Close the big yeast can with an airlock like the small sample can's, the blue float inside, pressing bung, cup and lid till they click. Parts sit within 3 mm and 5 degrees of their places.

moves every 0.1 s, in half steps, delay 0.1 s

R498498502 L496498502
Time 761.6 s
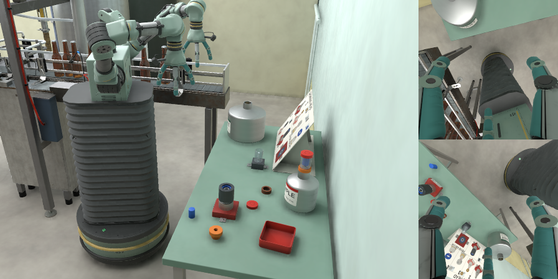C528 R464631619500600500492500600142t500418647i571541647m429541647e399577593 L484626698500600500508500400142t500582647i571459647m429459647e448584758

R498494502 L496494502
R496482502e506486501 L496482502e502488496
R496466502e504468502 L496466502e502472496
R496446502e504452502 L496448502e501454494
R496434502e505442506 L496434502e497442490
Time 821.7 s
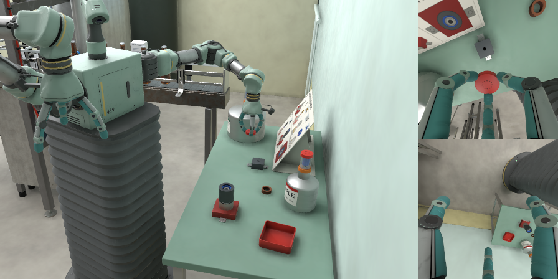C528 R415601448500600500554500584142t500418647i571541647m429541647e347547466 L546685630501600499495499400041t500526646i525485646m474485646e499612681

L502442635
L502442635
L504440632
L504440632
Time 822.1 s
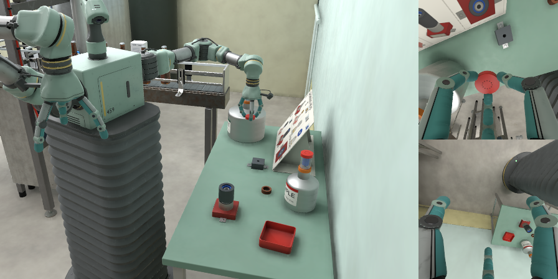C528 R415601448500600500554500584142t500418647i571541647m429541647e347547466 L548675654501600499495499400041t500526646i525485646m474485646e486611692

L502440633e466504520
L502440633e473504515
L502440633e481504512
L504440632
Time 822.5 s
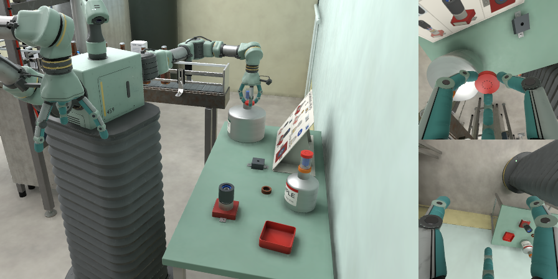C528 R415601448500600500554500584142t500418647i571541647m429541647e347547466 L549666675500600499495499400041t500526646i525485646m474485646e481612695

L502444631
L503452622
L502460608
L501470586
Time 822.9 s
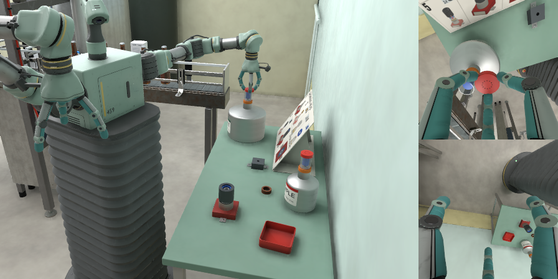C528 R415601448500600500554500584142t500418647i571541647m429541647e347547466 L550658696500600499495499400041t500526646i525485646m474485646e481611695

L499478562
L498486536
hold
hold
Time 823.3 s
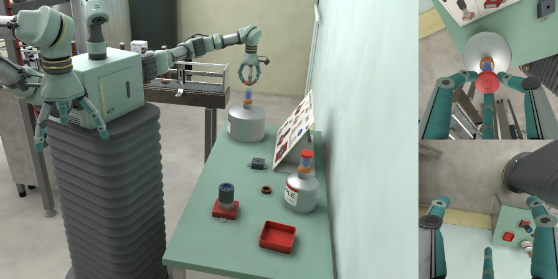C528 R415601448500600500554500584142t500418647i571541647m429541647e347547466 L550655706500600499495499400041t500526646i525485646m474485646e482610694

hold
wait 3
L496496496
hold
hold
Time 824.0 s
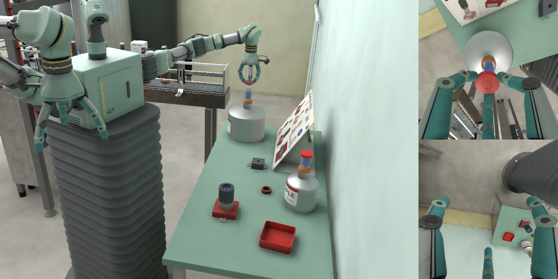C528 R415601448500600500554500584142t500418647i571541647m429541647e347547466 L550655706500600500495500400041t500526646i525485646m474485646e482610695

hold
Lm511505496
hold
hold
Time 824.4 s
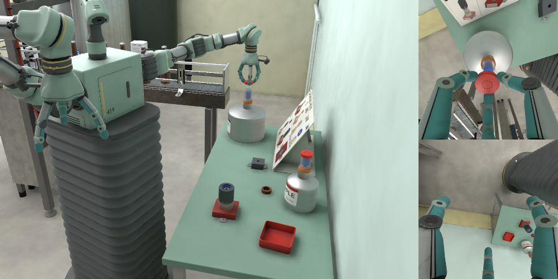C528 R415601448500600500554500584142t500418647i571541647m429541647e347547466 L550655706500600500495500400041t500526646i525485646m474484646e482610695

L498514496
L497532494
L497542494
L498538496
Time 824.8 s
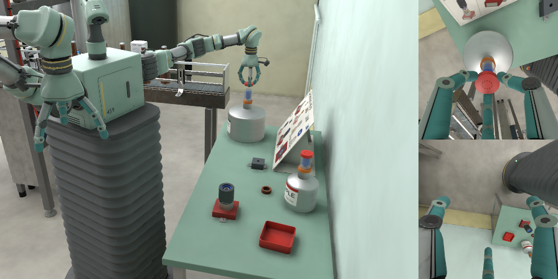C528 R415601448500600500554500584142t500418647i571541647m429541647e347547466 L550659706500600500494500400041t500526646i525485646m474484646e481610695

L498530498
L498522500
L496514500
hold
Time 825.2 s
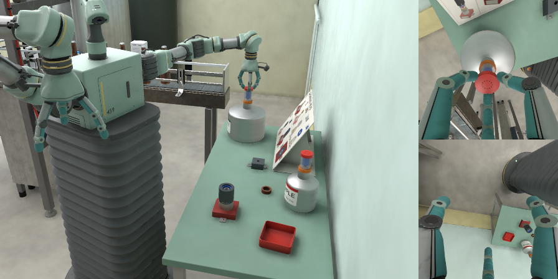C528 R415601448500600500554500584142t500418647i571541647m429541647e347547466 L551663705500600500495500400041t500526646i525485646m474484646e481611695

hold
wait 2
L498494498t500496499i494503498m505503499
Lt500501500i499500500m501500500
L498490498t500502500i501499500m499499500
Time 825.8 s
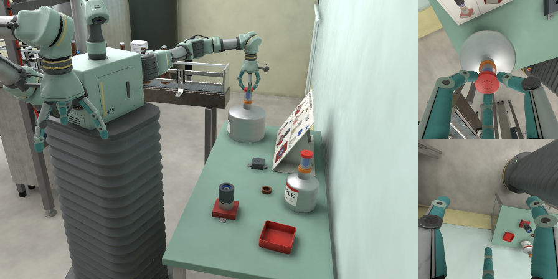C528 R415601448500600500554500584142t500418647i571541647m429541647e347547466 L550664706500600500495500400042t500526647i526485646m474484646e481611695

L498488500t500503500i502499500m498499500
L496478502t500503500i503498500m497498500
L496472504t500507500i504498500m495497500
L496474504i503499500m497499500
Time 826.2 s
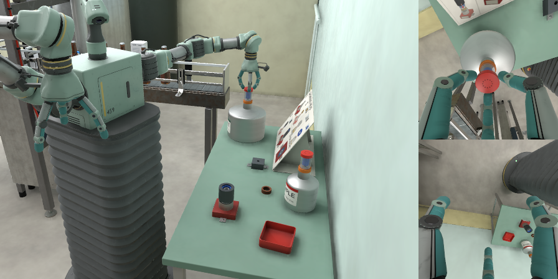C528 R415601448500600500554500584142t500418647i571541647m429541647e347547466 L550662706500600500495500400049t500530647i528483647m471482647e481610695

Lm499500500
hold
hold
hold
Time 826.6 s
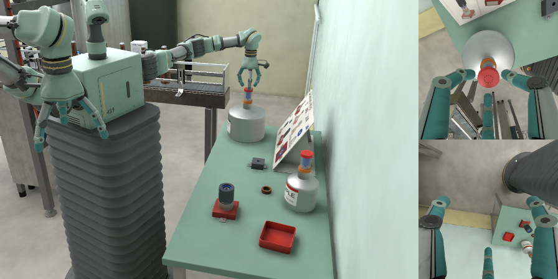C528 R415601448500600500554500584142t500418647i571541647m429541647e347547466 L550660706500600500495500400055t500536647i531482647m469482647e481610695

Lt500480500i487507501m512508501
hold
Li486508500m513508500
Li491506499m510506499
hold
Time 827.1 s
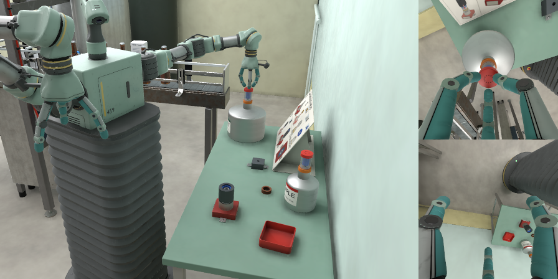C528 R415601448500600500554500584142t500418647i571541647m429541647e347547466 L550660706500600500495500400023t500516647i518490648m482490647e481610695

hold
hold
hold
hold
L496510498
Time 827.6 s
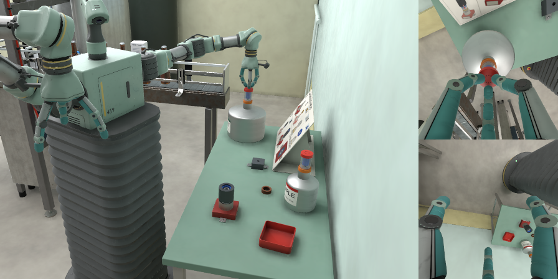C528 R415601448500600500554500584142t500418647i571541647m429541647e347547466 L550660706500600500495500400015t500516647i514493647m487492647e481610695

L496524498
L496532500
L496532500
L496534502i499500500
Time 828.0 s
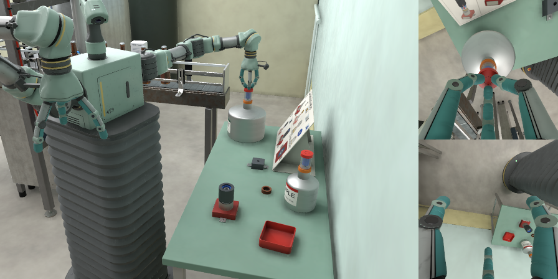C528 R414601448500600500554500584142t500418647i571541647m429541647e347547466 L550661706501600500495500400015t500515646i514492646m487492646e481610695

L498534502
Lt500503502i497502501m499502502
L498530504t500504503i497504501m499503503
L498508504t500506503i496505501m498505503
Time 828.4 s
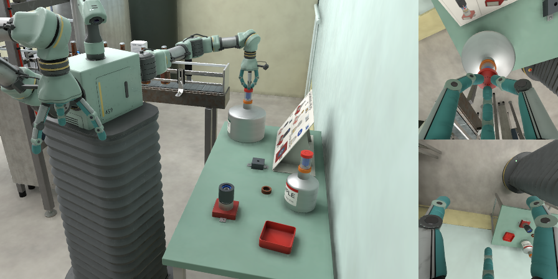C528 R414601447500600500554500584142t500418647i571541647m429541647e347547466 L550662706502600500495501400015t500514646i514491647m487491646e481610695

L498488504
L498486502t500501500i499501499m499501500
L498486500t500499499i499499498m498499499
Li501498499m499497497
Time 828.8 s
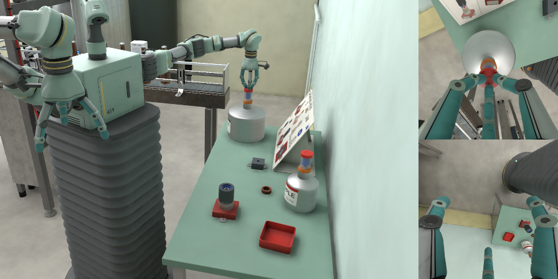C528 R416601448500600500554500584142t500418647i571541647m429541647e347547466 L551661706500600500494500400014t500516647i512494646m487494647e481610695

Lm500498499
hold
Li501500501m500500501
L500506500
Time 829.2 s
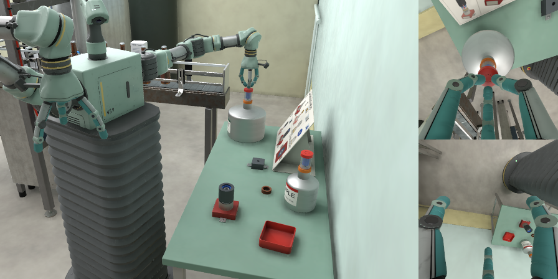C528 R414601448500600500554500584142t500418647i571541647m429541647e347547466 L550660706500600500495500400015t500516647i513493646m486492646e481610695

L500520500
L498530500
Re502500498 L496532498e500512500
L494532501
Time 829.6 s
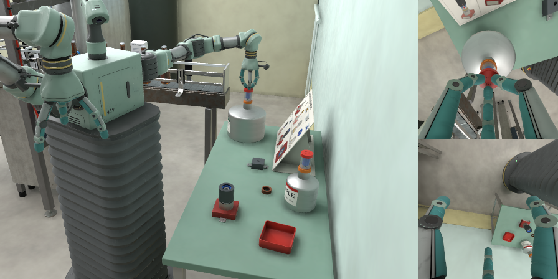C528 R414601448500600500554500584142t500418647i571541647m429541647e347547466 L550662706501600500495500400015t500515646i513492646m486491646e481610695

L496536502t500501501i500500501m501502501
Lt500502502i499501501m500504502
L498536504t500504503i498503502m500506503
Lt500505504i498504502m501509503
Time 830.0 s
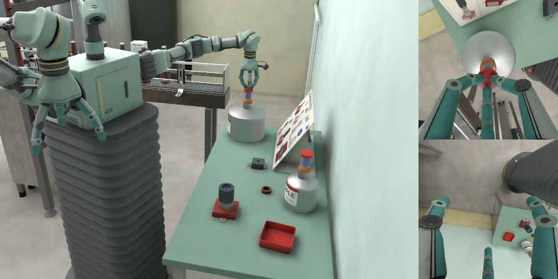C528 R414601447500600500554499584142t500418647i571541647m429541647e347547466 L550662706502600501495501400015t500514646i514491646m487490646e481611695

L498538504t500507504i497505502m501511502
R507496507 L505506506500500500500
L507506505
Lt500500499i499499498m497497499
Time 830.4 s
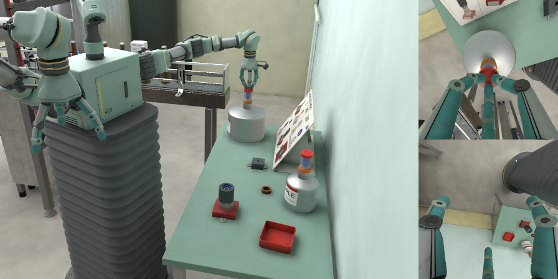C528 R414601447500600500554500584142t500418647i571541647m429541647e347547466 L550661706502600501495501400012t500516648i513493648m489497648e482611695

Lt500499497i502497497m493488499
Lt500498495i507493498m495484499
L498502504i502498499m495484498
L494498505500500500500t500501499i501500501m495486500
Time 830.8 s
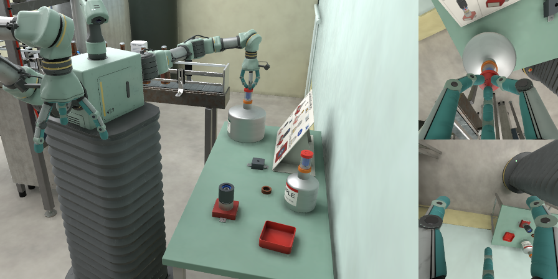C528 R415601448500600500554500584142t500418647i571541647m429541647e347547466 L552662706502600501494501400018t500514643i515490645m486487645e481611695

L490504505500500502500t500501503i499503503m496492503
L486510503498498504500
L486502503i498500501m505517502
L488492503i496500500m501523501
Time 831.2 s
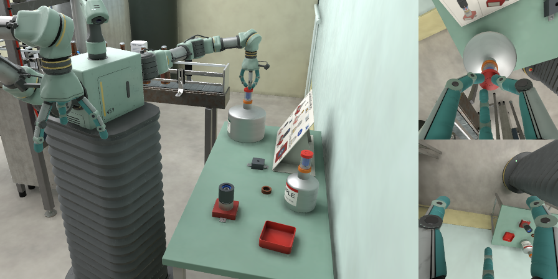C528 R415601448500600500554500584142t500418647i571541647m429541647e347547466 L551661706502600501495501400022t500515646i516492647m485482647e481611695

L490488503i493500498m501524500
Li493500498m501522497
Li499500499m502504498
Li503500500m502491500
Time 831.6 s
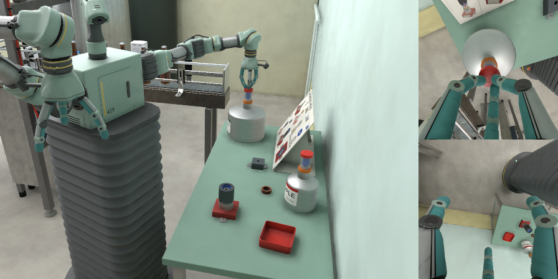C528 R415601448500600500554500584142t500418647i571541647m429541647e347547466 L550661707500600500495500400014t500515646i509492646m486509646e481611695

Li504500501m501485501
Lm499488501
hold
Lm499497500
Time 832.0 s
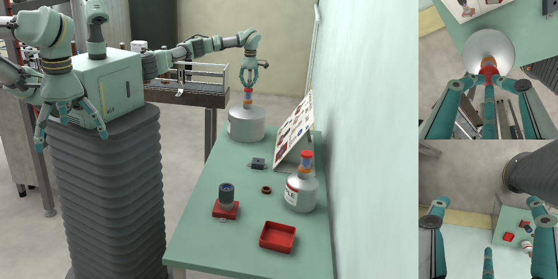C528 R415601448500600500554500584142t500418647i571541647m429541647e347547466 L550660707500600500495500400013t500515646i513492646m487495646e481611695

hold
Lm500499500
L496496500
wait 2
L507482475t500507500i506497500m494496500
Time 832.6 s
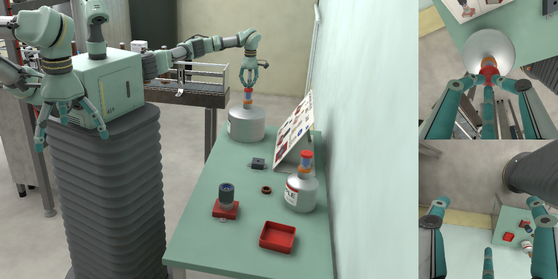C528 R415601448500600500554500584142t500418647i571541647m429541647e347547466 L550660707500600500495500400014t500515646i513492647m487492646e481611695

L519468448t500515500i514492500m487492500
L533464414t500522500i520489500m481489500
L541472393t500521500i520489500m481489500
L546480380
